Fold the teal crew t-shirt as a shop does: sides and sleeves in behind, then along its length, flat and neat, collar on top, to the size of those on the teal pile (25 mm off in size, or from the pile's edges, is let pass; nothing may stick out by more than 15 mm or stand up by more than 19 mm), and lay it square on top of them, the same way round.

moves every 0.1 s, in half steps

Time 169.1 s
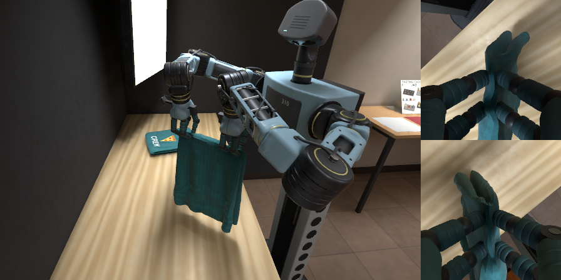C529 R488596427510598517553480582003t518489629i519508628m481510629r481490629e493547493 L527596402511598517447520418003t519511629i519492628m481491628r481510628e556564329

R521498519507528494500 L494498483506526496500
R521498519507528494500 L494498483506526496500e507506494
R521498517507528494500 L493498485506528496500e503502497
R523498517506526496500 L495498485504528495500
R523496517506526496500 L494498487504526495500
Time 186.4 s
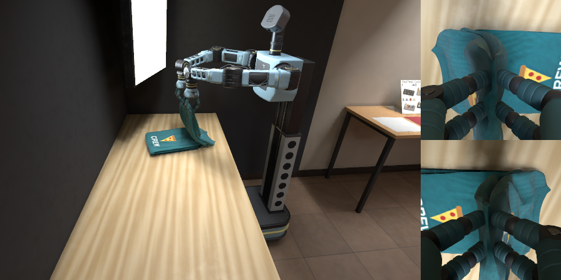C529 R464630615500600499593501538002t518489629i519507628m481509629r481490629e518564669 L481630572500600500407500462002t519511629i519493628m481491628r481510629e534567516

R518498503e500502504 L519498501e500492496 B507500500
R520498503e503496508 L521498501 B508501500
R522498504 L523498502 B509501500
R525498503 L525500501 B510500500
R529498502 L529500502 B511500500
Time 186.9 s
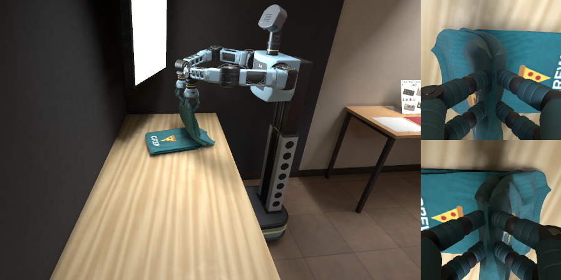C529 R463630615499600499593501538002t518489629i519507628m481509629r481490629e515563671 L481630571500600500407500462002t519511629i519493628m481491628r481510629e530565513

R530498505 L530498505 B511500500
R532498506 L532498506 B512500500
R534498506 L535498505 B513500500
R536498505 L536498505 B514501500
R536498505 L535500505 B515501500
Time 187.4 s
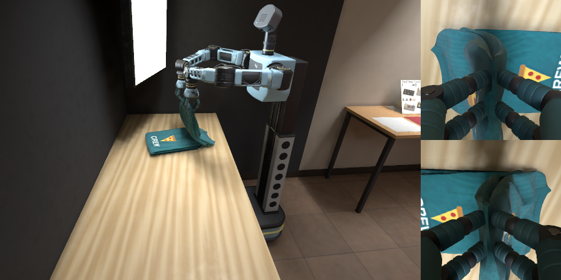C529 R463630615499600499593501538002t518489629i519507628m481509629r481490629e512563674 L481630572499600500407500462002t519511629i519493628m481491628r481510629e524565508

R539498504 L537498503 B515501500
R538498506 L539498504 B516500500
R540500507 L542498507e503490493 B516500500
R542498507e514496518 L542498507 B517500500
R542500507e514498518 L542500507 B517501500
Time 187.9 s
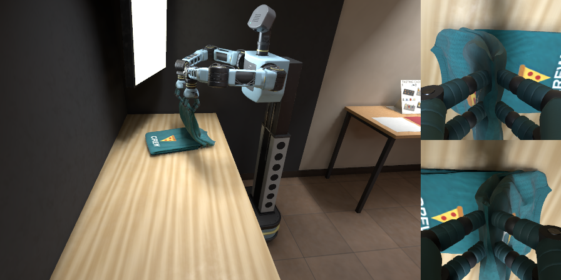C529 R463630615499600499593501538002t518489629i519507628m481509629r481490629e507564678 L481630572499600500407499462002t519511629i519493628m481491628r481510629e516563504

R542496507 L543498506 B517501500
R545500506 L543500506 B517501500
R545498506 L545498506 B517500500
R544498508 L544498508 B518500500
R543498510 L544498508 B518501500
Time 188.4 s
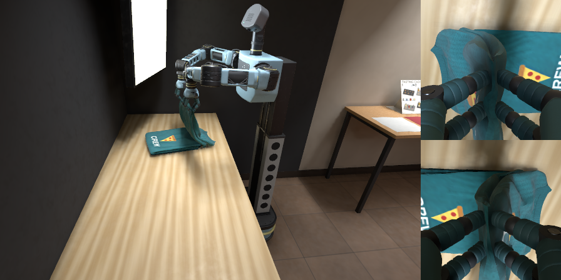C529 R463630615499600499593501538002t518489629i519507628m481509629r481490629e502563681 L480630571499600500407499462002t519511629i519493628m481491628r481510629e508562501

R544498508 L544500508 B517501500
R543498506 L543500506 B517500500
R545498506 L545498504 B517500500
R542498507 L542498507 B517501500
R540500507 L540498507 B516501500
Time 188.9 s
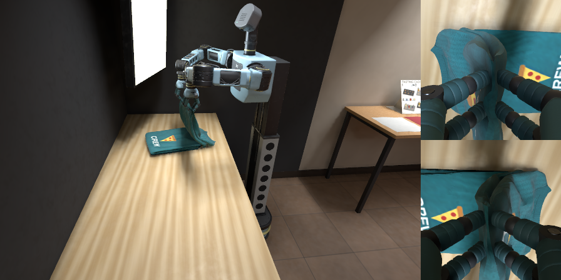C529 R463630615499600499593501538002t518489629i519507628m481509629r481490629e498564683 L481630572499600500407500462002t519511629i519493628m481491628r481510629e499562498

R540498507 L540500507 B516500500
R540498507 L541498505 B516500500
R538498506 L538498506 B515501500
R536500505 L536498505 B514501500
R535498505 L535500505 B513500500
